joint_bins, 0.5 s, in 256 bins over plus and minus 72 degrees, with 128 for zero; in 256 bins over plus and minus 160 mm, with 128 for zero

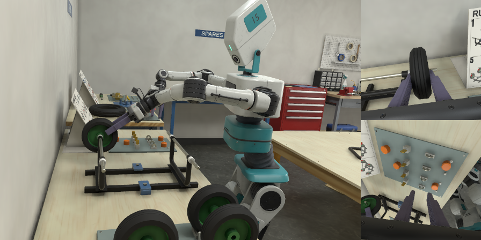R joints 101 69 -101 91 125 -74 -91, 484 -287 159, 8 56 -82, -94 -23 -25, 34. L joints 99 17 -109 86 43 -71 97, 692 94 160, 80 15 -58, 20 -98 1, 44. Torso joints 352. Base. Camera 493 1462 533, -8 -97 -22, -99 7 8

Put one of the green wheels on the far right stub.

128 128 128 127 128 128 128 67 128 128 128 127 128 129 128 133 128 128 128 128
